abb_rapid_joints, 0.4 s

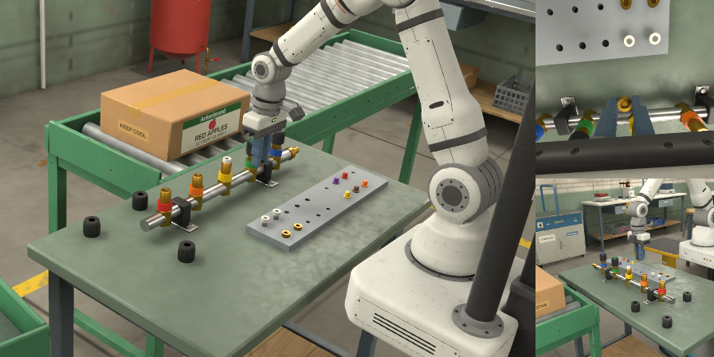R joints -1 26 112 0 42 -3, 543 5 136, -1 0 -100, -6 100 0, 18. Torso joints 520. Base. Camera -378 1245 866, 52 -73 -45, -77 -63 12
MoveAbsJ [-0.6,26.4,112.3,0.0,41.7,-2.6], vmax, fine, tool0;
g_MoveTo 18.0;
Set_torso [520.2];
Set_base [0.0,0.0,0.0];

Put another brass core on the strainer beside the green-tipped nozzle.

MoveAbsJ [-2.6,33.8,97.4,0.2,48.9,-0.7], vmax, fine, tool0;
g_MoveTo 11.6;
